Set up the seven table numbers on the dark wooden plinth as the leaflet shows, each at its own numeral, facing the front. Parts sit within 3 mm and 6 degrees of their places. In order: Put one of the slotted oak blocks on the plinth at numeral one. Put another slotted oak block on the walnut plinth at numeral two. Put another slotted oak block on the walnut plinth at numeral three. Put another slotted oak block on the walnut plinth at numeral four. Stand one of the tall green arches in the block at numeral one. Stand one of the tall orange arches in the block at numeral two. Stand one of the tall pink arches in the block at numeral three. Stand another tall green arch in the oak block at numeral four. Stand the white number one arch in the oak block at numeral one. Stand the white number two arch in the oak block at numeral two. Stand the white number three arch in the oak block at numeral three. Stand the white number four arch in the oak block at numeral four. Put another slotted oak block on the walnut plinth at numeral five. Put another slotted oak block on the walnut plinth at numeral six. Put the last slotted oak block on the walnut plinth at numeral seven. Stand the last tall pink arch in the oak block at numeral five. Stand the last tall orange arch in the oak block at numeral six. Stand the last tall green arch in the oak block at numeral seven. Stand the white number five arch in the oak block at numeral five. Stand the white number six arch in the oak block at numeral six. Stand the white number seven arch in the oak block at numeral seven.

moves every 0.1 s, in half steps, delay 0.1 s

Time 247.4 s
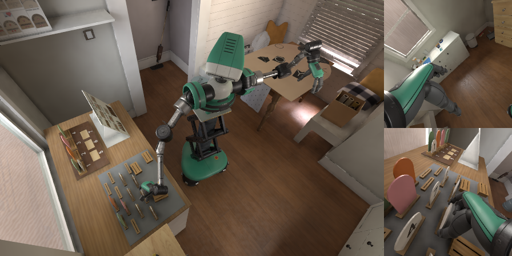C552 R446795346473594477439502579050t515502625i514590625m506544574r491540566l479539560e478724416 L689663474499600500454500589096t515512623i521394624m504394625r487393622l472396602e684685542

Rt500507500i500494500m500500497r500500497
Ri500494500m500500497r500500497l500500497
Rm500500497
R500496500m500500497r499500497l500501498
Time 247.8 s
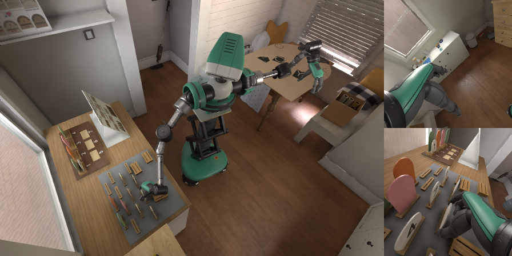C552 R446795345473594477439502579049t515503625i515590625m506544570r491540562l479539557e478724416 L689663474499600500454500589096t515512623i521394624m504394625r487393622l472396602e684685542

R500482500
R500464500m500500498r499501498l500501499
R500446500
R498432501
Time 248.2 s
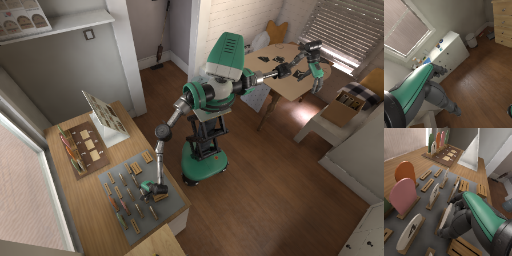C552 R446791345473594477439502579049t515503624i515590625m506544567r490540560l478540554e476723417 L689663474499600500454500589096t515512623i521394624m504394625r487393622l472396602e684685542

R491416506
R481410515501500502500
R457428534
R434452553503500503500
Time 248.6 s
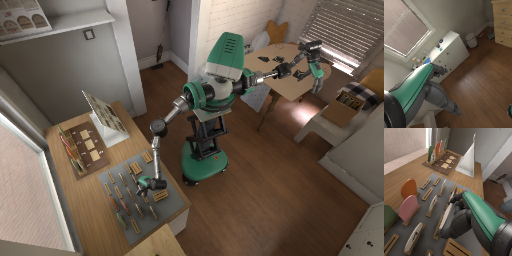C552 R445776346473594477439502579049t515503624i515590625m506544567r490541559l478540554e468715421 L689663474499600500454500589096t515512623i521394624m504394625r487393622l472396602e684685542

R422470564
R421482567501500504500
R419490569501502504500
R421494567501502504500
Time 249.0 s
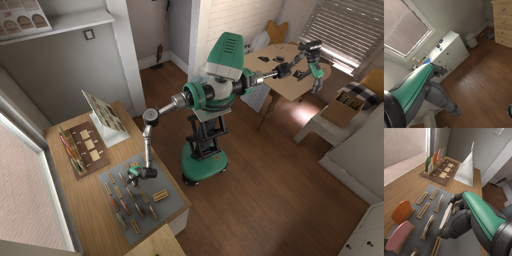C552 R429766360470593478438499579049t515503624i515590625m506544567r490541559l478540554e456703432 L689663474499600500454500589096t515512623i521394624m504394625r487393622l472396602e684685542

R427496561e478450543
R438498554502500501500e485464535
R453500540502500501500e490478525
R470500527e495484514
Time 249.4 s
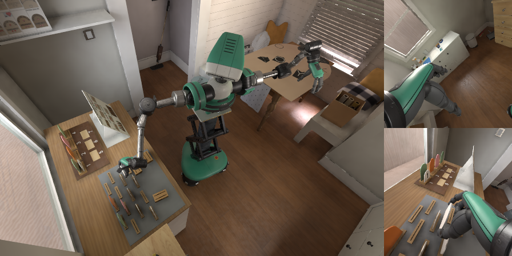C552 R413765374468592478439497579049t515503624i515590625m506544567r490541559l478540554e451692441 L689663474499600500454500589096t515512623i521394624m504394625r487393622l472396602e684685542

R487500512
hold
hold
R500500500
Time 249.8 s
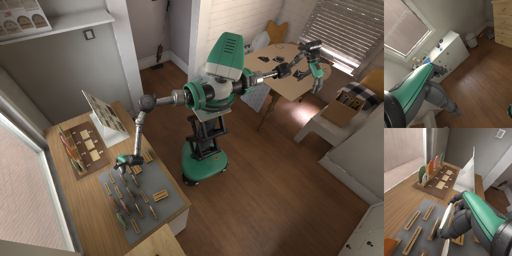C552 R409766377467592479439496579049t515503624i515590625m506544567r490541559l478540554e451690443 L689663474499600500454500589096t515512623i521394624m504394625r487393622l472396602e684685542

hold
B498497500
B494492500
B490486500
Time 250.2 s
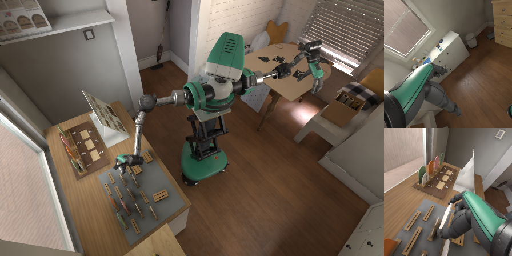C552 R408765377467592479439496579049t515503624i515590625m506544567r490541559l478540554e450690443 L689663474499600500454500589096t515512623i521394624m504394625r487393622l472396602e684685542

B486481500
B482475500
B480471499
B478468499
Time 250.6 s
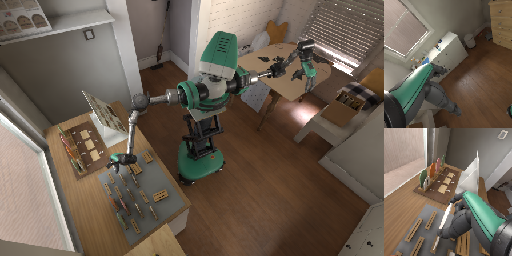C552 R396765379467592479439496579049t515503624i515590625m506544567r490541559l478540554e440690445 L677663475499600500454500589096t515512623i521394624m504394625r487393622l472396602e674685543

B475466500
B474464500
B475464499
B475465499
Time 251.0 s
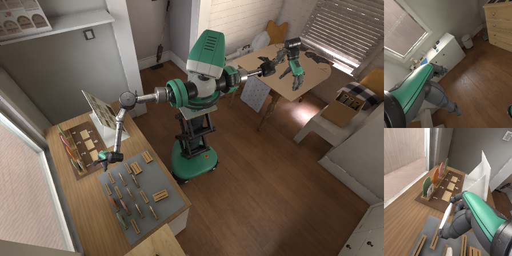C552 R378766382467592479439496579049t515503624i515590625m506544567r490541559l478540554e422690447 L658663478499600500454500589096t515512623i521394624m504394625r487393622l472396602e656685545

B476466500
B478469500
B480473500
B483477499
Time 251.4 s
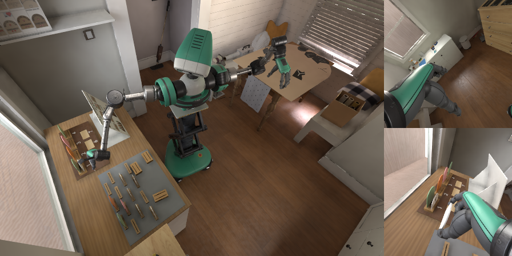C552 R360766384468592479439496579049t515503624i515590625m506544567r490541559l478540554e404690450 L640662480499600500454500589096t515512623i521394624m504394625r487393622l472396602e638685547

B488482500
B492488500
B495494500
hold
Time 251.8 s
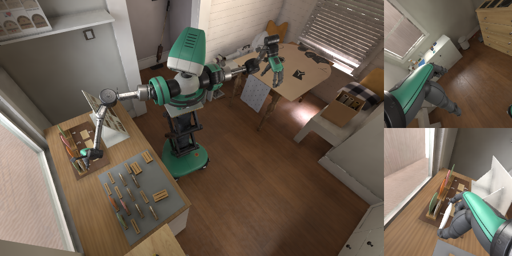C552 R351766386468592479439497579049t515503624i515590625m506544567r490541559l478540554e394690451 L632662481500600500454500589096t515512623i521394624m504394625r487393622l472396602e628685549

hold
hold
hold
hold
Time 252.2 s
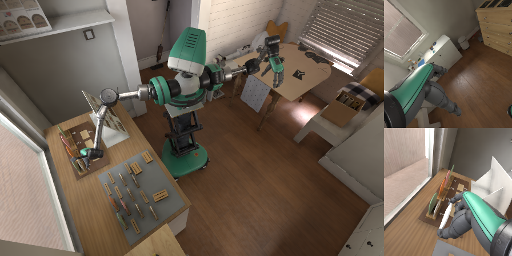C552 R352765386467592479439496579049t515503624i515590625m506544567r490541559l478540554e394690452 L633663481499600500454500589096t515512623i521394624m504394625r487393622l472396602e628685549

R485500512
R468498527501500502500
R449496547
R433494560501500504500
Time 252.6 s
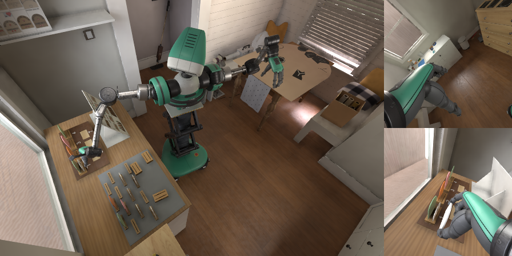C552 R347766390467592479439496579049t515503624i515590625m506544567r490541559l478540554e393688453 L632663481499600500454500589096t515512623i521394624m504394625r487393622l472396602e628685549

R423496567501500504500
R420498570501500504500
R418500572501500504500
R420506570501500504500
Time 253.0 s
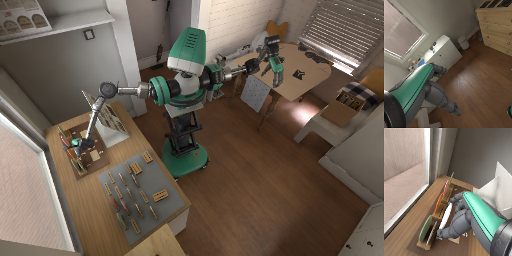C552 R330765405464591480439494579049t515503624i515590625m506544567r490541559l478540554e392681459 L632663481499600500454500589096t515512623i521394624m504394625r487393622l472396602e628685549

R426524564501500504500
R439546556501500504500
R464566535
R487574512
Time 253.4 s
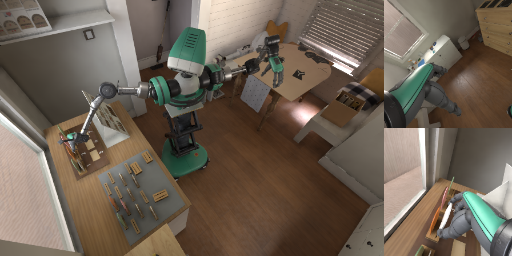C552 R315773418462590480439491579049t515503624i515590625m506544567r490541559l478540554e392682461 L632663481499600500454500589096t515512623i521394624m504394625r487393622l472396602e628685549

R500560500
R502538499
R502518499
R502506499
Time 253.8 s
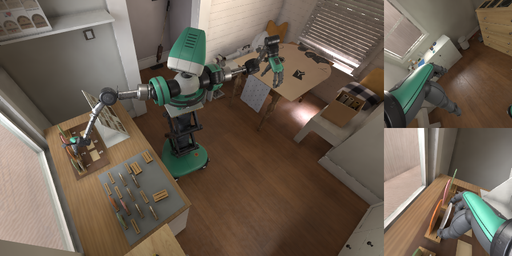C552 R314784418462590481439491579049t515503624i515590625m506544567r490541559l478540554e392689456 L632663481499600500454500589096t515512623i521394624m504394625r487393622l472396602e628685549

hold
hold
hold
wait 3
R501502502502502499500
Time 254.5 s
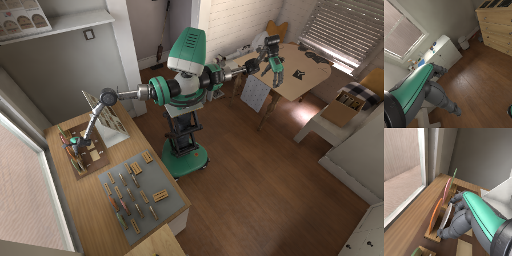C552 R314785418462590481439491579049t515503624i515590625m506544567r490541559l478540554e392690455 L632663481499600500454500589096t515512623i521394624m504394625r487393622l472396602e628685549

R501504502501502498500
R500506500
R500508500
R501510502
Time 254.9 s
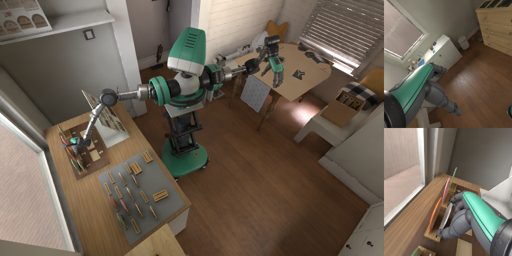C552 R314786418462591481440492580049t515503624i515590625m506544567r490541559l478540554e392691455 L632663481499600500454500589096t515512623i521394624m504394625r487393622l472396602e628685549

R501510502
R501508498
R503506495
R504504493
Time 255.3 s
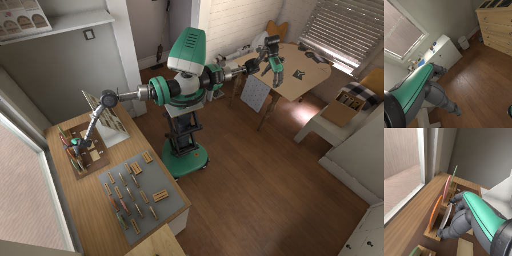C552 R314788418462591481440491579049t515503624i515590625m506544567r490541559l478540554e392693454 L632663481499600500454500589096t515512623i521394624m504394625r487393622l472396602e628685549

R504500493
R504500493
R504500493
R504500493499500498500
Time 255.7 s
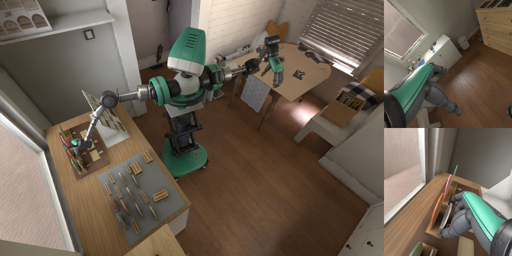C552 R315788416462591481440492580049t515503624i515590625m506544567r490541559l478540554e392693453 L632663481499600500454500589096t515512623i521394624m504394625r487393622l472396602e628685549

R501500496498500494500
R496502499497500488500
R492504502496500486500t501507501r500501499
R493504504498500486500
